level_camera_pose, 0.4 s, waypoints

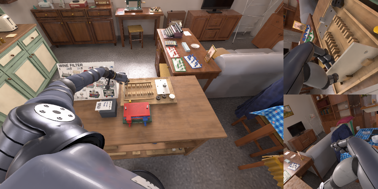R 575 218 -39, -17 48 86, 93 -22 30, 96, tips 15 -12 123, 21 106 124, 4 106 125, -13 107 122, -28 104 102. L -148 671 663, -3 91 41, -100 0 -8, 15, tips 15 -32 124, 24 -62 125, 7 -62 125, -10 -40 66, -21 -39 60. Base. Head 35 51. Camera 783, 0 77 63, 100 0 0
R644554240483548586593478530096t500500500i500500500m500500500r500500500l500500500 L463668416497591541400500492015t500500500i500500500m500500500r500500500l500500500 B500500500 E500500

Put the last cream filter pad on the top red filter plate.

L463667416497591542400500493003t500493500i500506500m500507500r500500499
